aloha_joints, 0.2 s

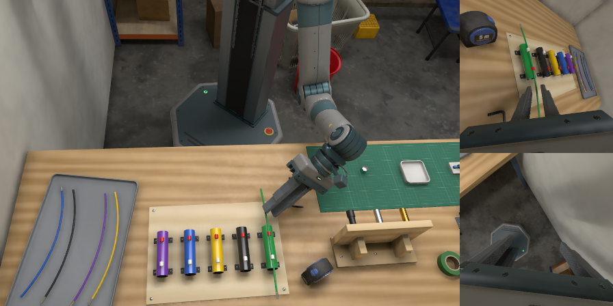R joints -27 126 27 139 109 -63 62, 392 -322 290, 0 0 -100, 0 -100 0, 128. L joints 2 16 41 113 -129 92 21, 528 488 54, 69 -26 -68, 41 -63 66, 24. Torso joints 753. Camera 932 561 942, -46 -25 -85, -59 81 8
[0.037, 0.286, 0.714, 1.972, -2.257, 1.610, 0.359, 0.19, -0.469, 2.207, 0.470, 2.427, 1.898, -1.102, 1.075, 1.00, 0.753]

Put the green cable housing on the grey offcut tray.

[0.045, 0.274, 0.692, 1.948, -2.279, 1.581, 0.348, 0.19, -0.469, 2.207, 0.470, 2.428, 1.898, -1.102, 1.075, 1.00, 0.753]
